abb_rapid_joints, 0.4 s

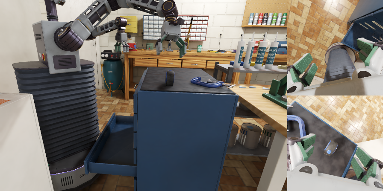R joints 134 -3 111 95 16 56 52, 339 -740 1030, -33 -41 -85, -87 47 11, 104. L joints 96 16 -79 92 -84 103 -103, 505 -53 986, 0 0 -100, 0 -100 0, 112. Torso joints 209. Camera -257 -1249 1091, 61 72 -33, 77 -64 2
T_ROB_R: MoveAbsJ [134.1,-2.9,110.7,95.3,16.0,56.2,52.4], vmax, fine, tool0;
T_ROB_R: g_MoveTo 103.8;
T_ROB_L: MoveAbsJ [96.2,15.7,-78.7,91.8,-83.6,102.6,-102.5], vmax, fine, tool0;
T_ROB_L: g_MoveTo 112.0;
Set_torso [209.0];

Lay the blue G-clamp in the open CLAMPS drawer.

T_ROB_R: MoveAbsJ [131.0,3.4,115.0,88.9,15.5,39.7,45.7], vmax, fine, tool0;
T_ROB_L: MoveAbsJ [96.2,15.7,-78.8,91.9,-83.6,102.6,-102.5], vmax, fine, tool0;
Set_torso [210.1];
